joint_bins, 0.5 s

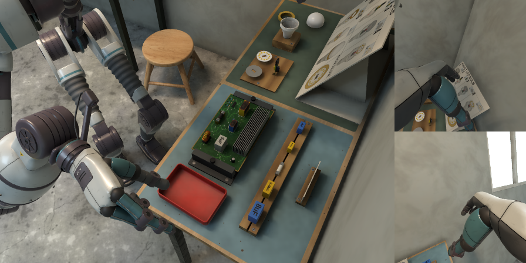R joints 63 33 -16 136 19 -72 72, 734 -132 229, 57 57 -60, 82 -38 42, 65, tips 22 -3 153, 22 111 154, 8 55 93. L joints 25 131 31 141 -99 106 10, 560 393 370, 71 28 -65, 37 -93 0, 119, tips 21 13 152, 30 -130 154, 6 -130 154. Torso joints 277. Base. Camera 973 -188 784, -49 29 -82, 59 80 -6

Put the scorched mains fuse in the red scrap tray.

148 115 89 130 113 100 116 81 129 141 121 130 115 112 128 128 128 128 128 128 128 128 128 128 255 128 128 128 128 128 128 128 128 128 128 128 128 128
